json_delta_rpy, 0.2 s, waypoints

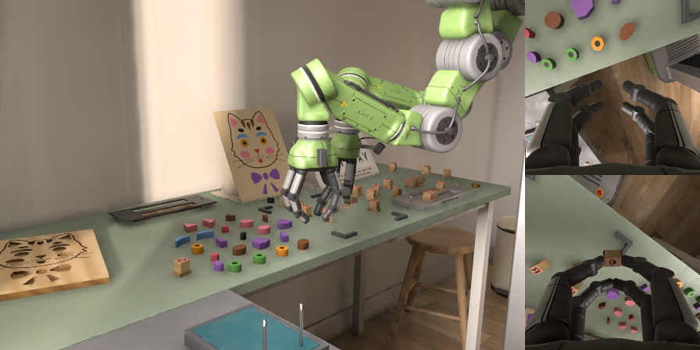R 290 283 854, 6 3 -100, -43 90 0, 17, tips 18 -16 146, 18 18 146, -18 5 141, -18 -5 141. L 224 496 872, 0 0 -100, -50 -86 0, 28, tips 18 22 147, 18 -22 147, -18 -22 146, -18 22 147. Base. Camera -337 1314 1170, 63 -75 -22, -77 -64 0

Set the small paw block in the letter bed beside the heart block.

{"right": {"position": {"x": 0.0, "y": 0.4, "z": -0.2}, "rotation": {"roll": -0.1, "pitch": 0.0, "yaw": 0.0}, "grip": 0.02, "thumb": {"thumb_x": 0.7, "thumb_y": 23.6, "thumb_z": -11.5}, "index": {"index_x": -2.0, "index_y": -35.0, "index_z": -19.0}, "middle": {"middle_x": 0.0, "middle_y": -20.8, "middle_z": -12.1}, "ring": {"ring_x": 0.0, "ring_y": 21.4, "ring_z": -12.1}}, "left": {"position": {"x": 0.1, "y": 0.4, "z": -0.1}, "rotation": {"roll": -0.1, "pitch": 0.0, "yaw": -0.5}, "thumb": {"thumb_x": 0.0, "thumb_y": -1.3, "thumb_z": -1.2}, "index": {"index_x": 0.0, "index_y": 0.4, "index_z": -0.4}, "middle": {"middle_x": 0.0, "middle_y": -0.3, "middle_z": 0.1}, "ring": {"ring_x": 0.0, "ring_y": -0.6, "ring_z": 0.1}}, "base": {"forward": -26.5, "left": -45.1, "turn_left": -0.4}}
